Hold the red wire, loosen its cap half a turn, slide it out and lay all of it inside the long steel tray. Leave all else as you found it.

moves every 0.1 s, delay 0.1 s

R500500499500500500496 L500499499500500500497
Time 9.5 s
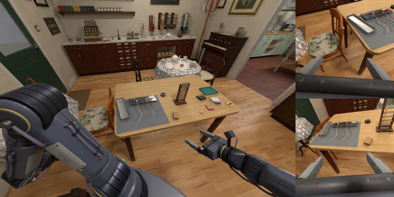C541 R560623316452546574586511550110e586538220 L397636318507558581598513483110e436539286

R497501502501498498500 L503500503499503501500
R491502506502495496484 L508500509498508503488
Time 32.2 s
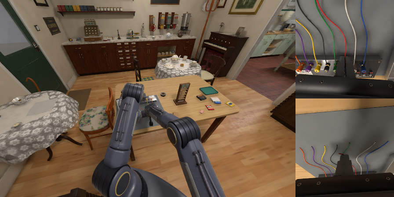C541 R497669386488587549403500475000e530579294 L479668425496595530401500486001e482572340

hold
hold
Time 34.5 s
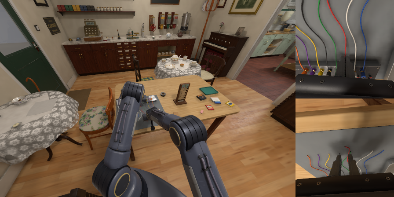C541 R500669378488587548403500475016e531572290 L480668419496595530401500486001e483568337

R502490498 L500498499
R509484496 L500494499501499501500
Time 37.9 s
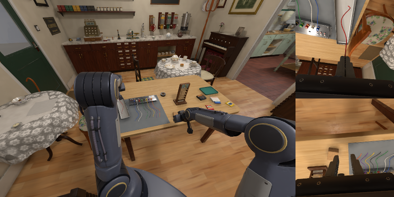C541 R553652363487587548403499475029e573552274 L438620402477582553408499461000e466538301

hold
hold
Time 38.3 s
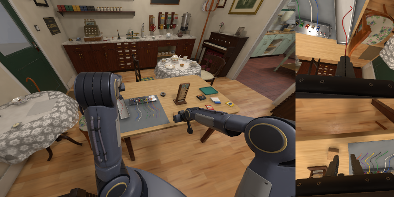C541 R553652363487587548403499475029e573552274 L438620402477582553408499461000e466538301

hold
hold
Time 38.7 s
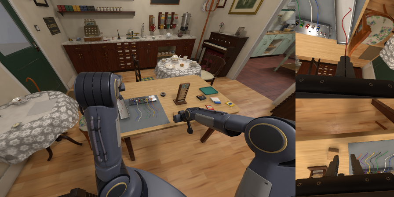C541 R553652363487587548403499475029e573552274 L438620402477582553408499461000e466538301

hold
hold
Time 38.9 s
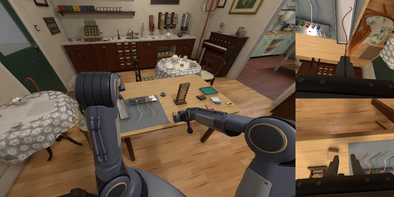C541 R553652363487587548403499475029e573552274 L438620402477582553408499461000e466538301

hold
hold
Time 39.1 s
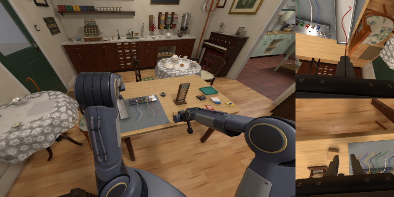C541 R553652363487587548403499475029e573552274 L438620402477582553408499461000e466538301

hold
hold
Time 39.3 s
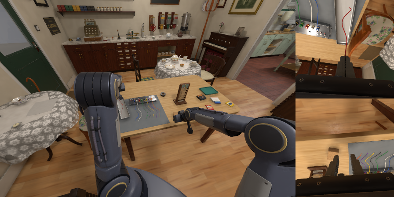C541 R553652363487587548403499475029e573552274 L438620402477582553408499461000e466538301

hold
hold
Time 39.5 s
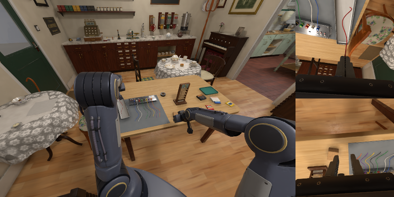C541 R553652363487587548403499475029e573552274 L438620402477582553408499461000e466538301

hold
hold
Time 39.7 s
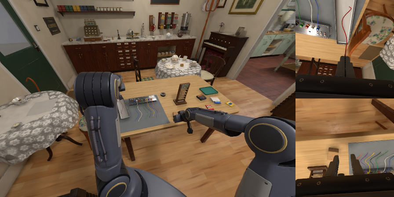C541 R553652363487587548403499475029e573552274 L438620402477582553408499461000e466538301

hold
hold
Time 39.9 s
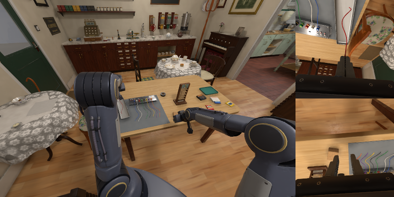C541 R553652363487587548403499475029e573552274 L438620402477582553408499461000e466538301

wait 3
L500499498
L501502497500500499500e503501502
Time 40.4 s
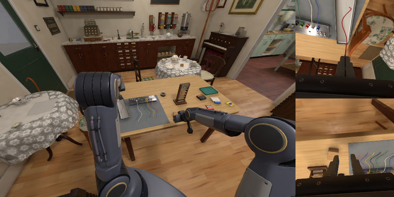C541 R553652363487587548403499475029e573552274 L438620402477582553408499461000e466538301

L502506496499500499500
L504512495498500499500
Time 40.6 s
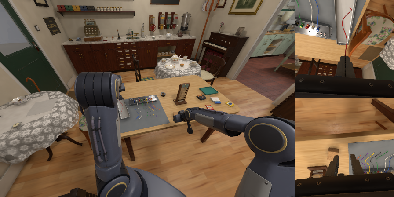C541 R553652363487587548403500475029e573552274 L438621402478582553408500461000e467538301

L504517495498500499500
L501519500498500498500
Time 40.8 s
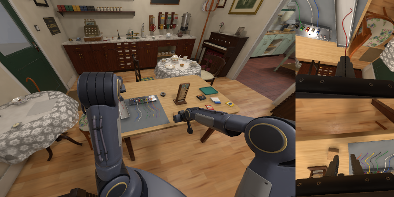C541 R553652363487587548403499475029e573552274 L439625401478583551408500461000e468539303

L498519508498500498500
L492519519497500499500
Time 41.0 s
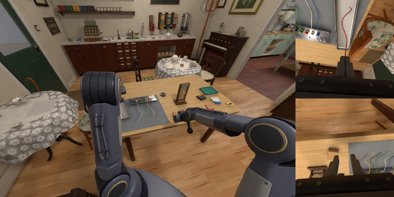C541 R553651363487587548403500475029e573552274 L439629402480584550408501461000e467541307

L489521528497500499500
L486526532496500498500
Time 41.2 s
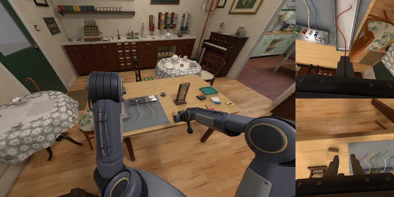C541 R553652363487587548403499475029e573552274 L437634408480586547408500461000e467545315

L485530532496500498500
L486534530496500498500
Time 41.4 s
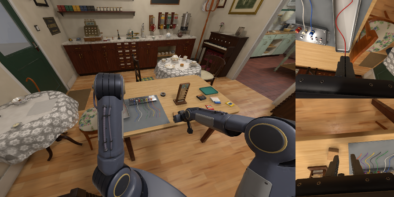C541 R553652363487587548403500475029e573552274 L434639414481587545408500460000e466548319

L488537528495500498500
L490538524495500498500
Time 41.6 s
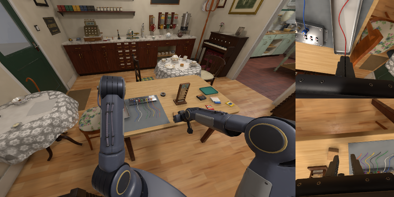C541 R553652363487587548403500475029e573552274 L430649422483590540408500460000e463560332

L492538521496500498500
L493536516497500498500
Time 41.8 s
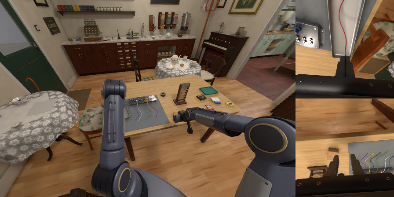C541 R553652362487587548403500475029e573552274 L428658426484591537408500460000e462568339

L495531512498501498500
L497525507499501499500
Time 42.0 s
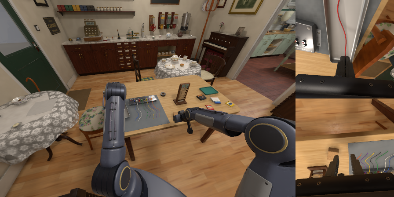C541 R553652362487587548403500475029e573552274 L427663429485592536408501460000e461572341

L498520504499500500500
L500513502
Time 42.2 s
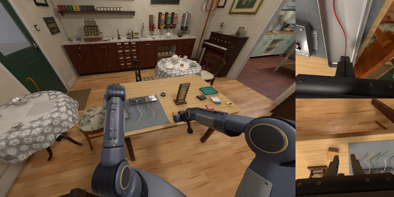C541 R553651362487587548403500475029e573552274 L427669430486593535408501461000e459577344

L500508500
L501502499501500500500
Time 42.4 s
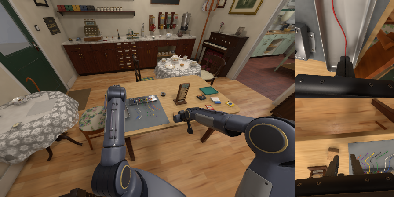C541 R553652362487587548403499475029e573552274 L427672431486593534408500461000e459580345

hold
L500498499
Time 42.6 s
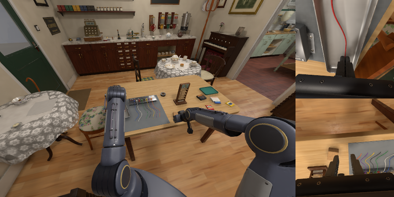C541 R553652362487587548403499475029e573552274 L427672431486593535408501461000e459580345

L500498499
hold
hold
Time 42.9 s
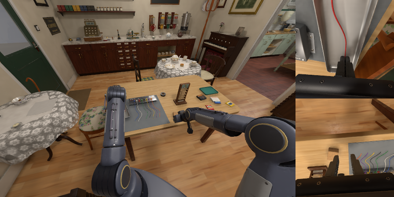C541 R553652362487587548403500475029e573552274 L427672431486593535408501461000e459580345

L500499499500500500518
hold
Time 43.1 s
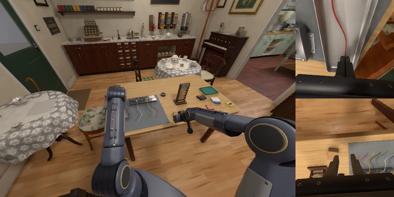C541 R553652362487587548403499475029e573552274 L427672431486593535408501461000e459580345

hold
hold
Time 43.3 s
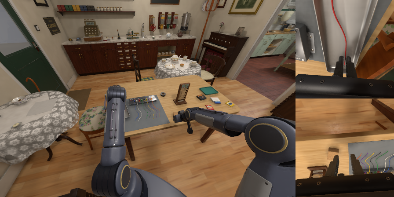C541 R553652362487587548403500475029e573552274 L427672431486593534408501461014e459580345

hold
hold
L501496498
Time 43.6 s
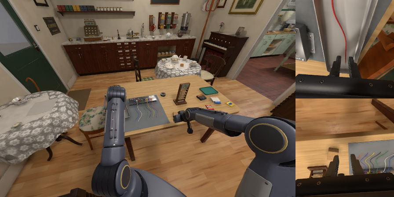C541 R553652362487587548403500475029e573552274 L427672431486593534408501461018e459580346

L501492498
L501484497
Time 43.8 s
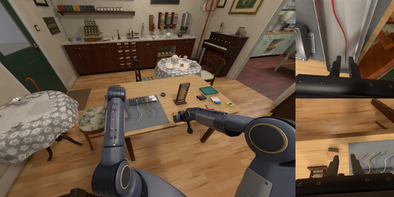C541 R553652362487587548403499475029e573552274 L427671431486593534408501461018e459579345

L502475495
L504467492500500500508
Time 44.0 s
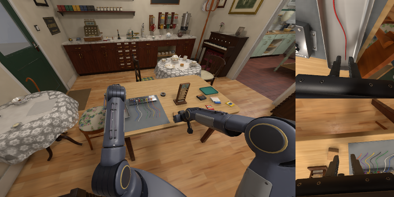C541 R553652362487587548403500475029e573552274 L427666430486593535408501461018e459576343

L505460488
L506457485500500500518
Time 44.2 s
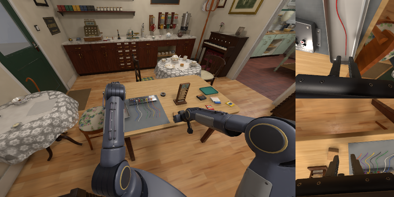C541 R553652362487587548403499475029e573552274 L428658428486593535408501461018e460570340

L506457483
L506464485500500500521
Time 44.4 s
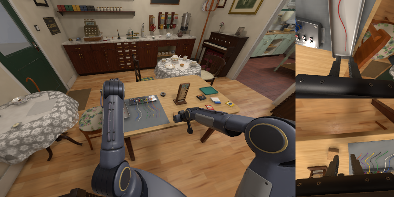C541 R553652362487587548403499475029e573552274 L429651425486593535408501461027e460567338

L505475489
L503485494
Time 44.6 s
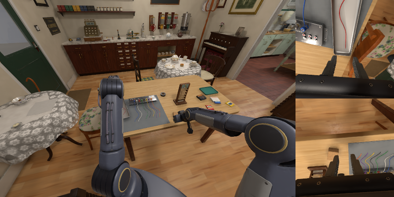C541 R553651363487587548403499475029e573552274 L430643422486593535408501461040e461560332

L501493496
hold
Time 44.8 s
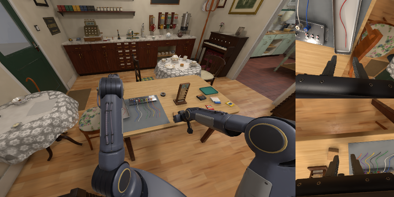C541 R553652363487587548403499475029e573552274 L431642422486593535408501461040e461559332

hold
hold
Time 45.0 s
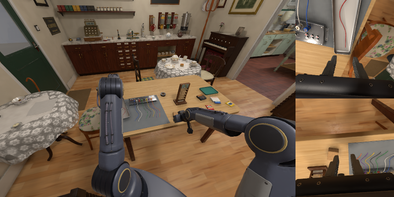C541 R553652363487587548403500475029e573552274 L431642422486593535408501461040e461559331

hold
hold
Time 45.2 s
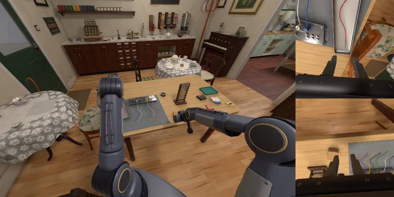C541 R553652363487587548403499475029e573552274 L431642422486593535408501461040e461559331

hold
hold
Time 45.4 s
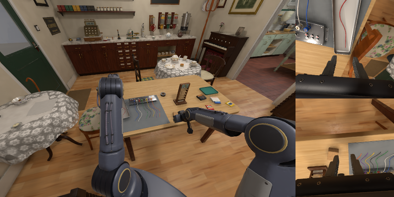C541 R553652363487587548403500475029e573552274 L431642422486593535408501461040e461559331

hold
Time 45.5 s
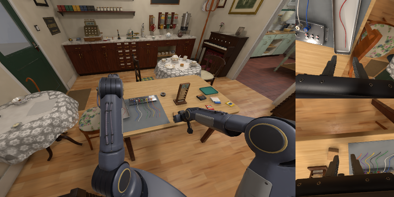C541 R553652363487587548403499475029e573552274 L431642422486593535408501461040e461559331

hold
hold
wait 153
done
